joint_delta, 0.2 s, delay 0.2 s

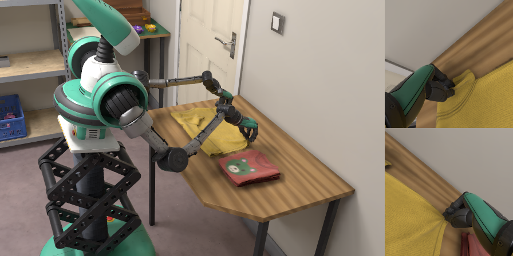R joints 40 17 -25 90 9 -67 25, 656 -156 806, 19 0 -98, 98 2 19, 0, tips 14 45 124, 22 50 126, 2 51 126, -12 47 122, -27 49 109. L joints 59 13 -35 61 18 -64 25, 711 146 777, 3 2 -100, -100 0 -3, 0, tips 15 -37 125, 22 -52 126, 4 -51 126, -12 -52 122, -28 -55 109. Torso joints 202. Base. Camera -309 -1483 1799, 39 76 -51, 90 -43 5

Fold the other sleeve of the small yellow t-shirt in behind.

R501500500499500500500500t508539475i496474486m503486493r500500500l500500500 L492504500512499496503500t506459478i496525488m501513493r500505500l501505500 B500500500
